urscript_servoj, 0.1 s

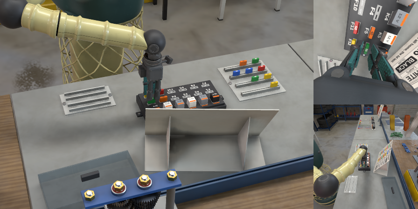R joints 104 48 69 109 96 78 -16, 706 -204 94, -1 0 -100, 96 -27 -1, 24. Torso joints 622. Base. Camera 1934 -1038 1336, -62 43 -66, 56 83 2
servoj([1.8191, 0.8406, 1.2043, 1.9084, 1.6800, 1.3544, -0.2771])
rq_move(199)
set_torso([0.622])
set_base([0.000, 0.000, 0.0000])

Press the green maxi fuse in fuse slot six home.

servoj([1.7982, 0.8371, 1.1905, 1.9070, 1.6489, 1.3264, -0.2704])
set_base([0.000, 0.000, 0.0003])
